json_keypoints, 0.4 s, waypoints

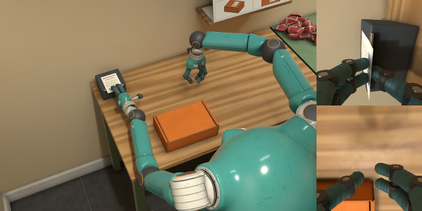R 586 -147 132, 0 1 -100, -10 -99 -1, 14, tips 0 -16 145, 12 16 147, -12 15 147. L 759 173 79, 98 -1 -20, -20 2 -98, 0, tips 0 9 146, 12 -8 147, -12 -7 147. Base. Camera -372 552 1364, 57 -30 -77, -49 -87 -2
{"right": {"points": [585.4, -148.1, 252.4, 587.5, -130.3, 132.6, 584.0, -164.1, 132.3], "thumb": [0.0, -15.7, 145.4], "index": [11.5, 15.6, 147.1], "middle": [-11.5, 15.2, 146.8]}, "left": {"points": [641.1, 174.1, 102.6, 756.7, 173.1, 68.8, 760.7, 172.7, 88.4], "thumb": [0.0, 8.8, 145.6], "index": [11.5, -7.6, 146.6], "middle": [-11.5, -6.9, 147.4]}, "base": [0.0, 0.0, 0.000]}

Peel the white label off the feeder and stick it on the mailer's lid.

{"right": {"points": [585.5, -148.1, 252.3, 587.7, -130.2, 132.4, 584.2, -164.3, 132.2], "thumb": [0.0, -16.1, 145.2], "index": [11.5, 15.2, 146.4], "middle": [-11.5, 15.3, 146.8]}, "left": {"points": [634.1, 174.9, 111.5, 749.6, 173.9, 77.7, 753.6, 173.5, 97.3], "thumb": [0.0, -14.2, 131.9], "index": [11.5, 9.6, 137.2], "middle": [-11.5, 13.4, 137.0]}}
